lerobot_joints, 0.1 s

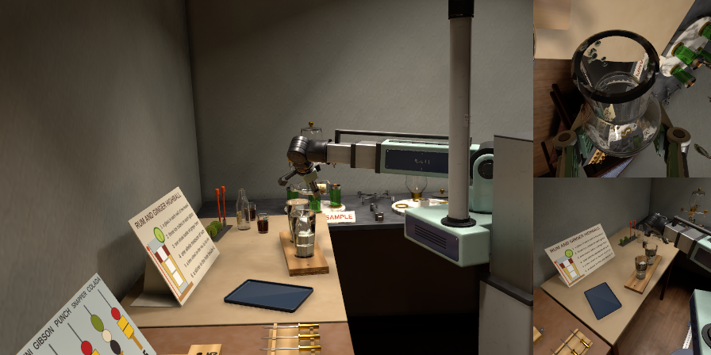R joints -50 93 59 64 -43 -89 -44, 553 357 183, 56 -39 -73, 82 17 54, 49. Torso joints 685. Base. Camera -1237 1023 614, 95 -26 -20, -28 -96 -6
{"j1.pos": -49.8, "j2.pos": 93.4, "j3.pos": 59.3, "j4.pos": 63.9, "j5.pos": -42.7, "j6.pos": -88.7, "j7.pos": -44.0, "grip.pos": 51, "t1.pos": 684.7, "forward.pos": 0.0, "left.pos": 0.0, "turn_left.pos": 0.0}

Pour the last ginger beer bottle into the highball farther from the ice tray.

{"j1.pos": -46.3, "j2.pos": 94.5, "j3.pos": 68.0, "j4.pos": 72.7, "j5.pos": -33.6, "j6.pos": -82.6, "j7.pos": -39.0, "grip.pos": 39, "t1.pos": 684.8, "forward.pos": -0.2, "left.pos": 0.1, "turn_left.pos": 0.0}
